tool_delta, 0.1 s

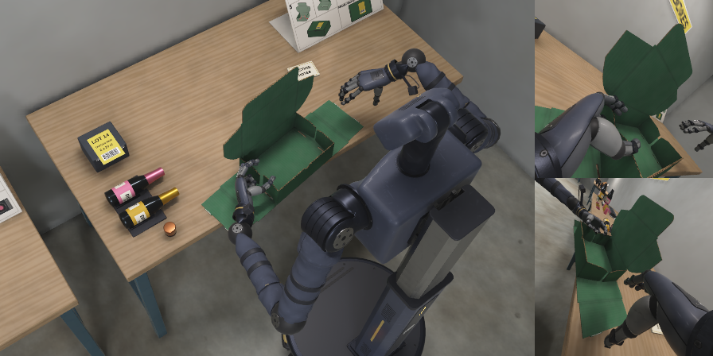R 359 1589 1257, -24 97 -3, -96 -24 -14, 96, tips 15 -12 123, 21 104 125, 4 106 125, -13 107 122, -28 103 103. L 47 1638 1009, 71 10 70, 68 14 -72, 58, tips 22 -13 124, 24 -85 125, 8 -86 125, -10 -41 65, -21 -39 59. Base. Camera 2502, 3 86 52, 100 -4 0

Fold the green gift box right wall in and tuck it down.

R493506508503500508487t500516501i500490500m500488500r500489500l500491505 L495501500500500500504t493504501i500500500m499500500r500500500l500500500 B500500500
